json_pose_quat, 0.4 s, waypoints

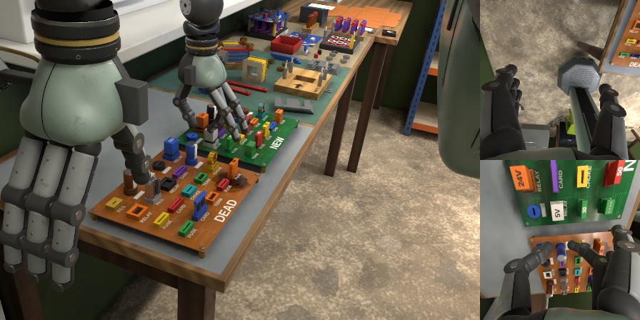R 513 -211 70, -4 0 -100, -100 2 4, 22, tips 0 -20 144, 23 84 142, 0 20 146, -23 85 142. L 399 269 216, 0 0 -100, 0 -100 0, 126, tips 0 76 145, 23 -74 147, 0 -74 147, -23 -74 147. Base. Camera 179 535 471, 27 -82 -51, -93 -36 8
{"right": {"position": [0.513, -0.211, 0.070], "rotation": [0.014, 0.700, -0.714, -0.014], "gripper": 0.022, "thumb": [0.000, -0.020, 0.144], "index": [0.023, 0.084, 0.142], "middle": [0.000, 0.020, 0.146], "ring": [-0.023, 0.085, 0.142]}, "left": {"position": [0.399, 0.269, 0.216], "rotation": [0.000, -1.000, 0.000, 0.001], "gripper": 0.126, "thumb": [0.000, 0.076, 0.145], "index": [0.023, -0.074, 0.147], "middle": [0.000, -0.074, 0.147], "ring": [-0.023, -0.074, 0.147]}, "base": [0.000, 0.000, 0.000]}

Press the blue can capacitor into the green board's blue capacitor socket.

{"right": {"position": [0.513, -0.168, 0.054], "rotation": [0.016, 0.700, -0.714, -0.014], "gripper": 0.028, "thumb": [0.000, -0.023, 0.145], "index": [0.023, 0.101, 0.131], "middle": [0.000, 0.022, 0.146], "ring": [-0.023, 0.101, 0.130]}, "left": {"position": [0.399, 0.270, 0.216]}}
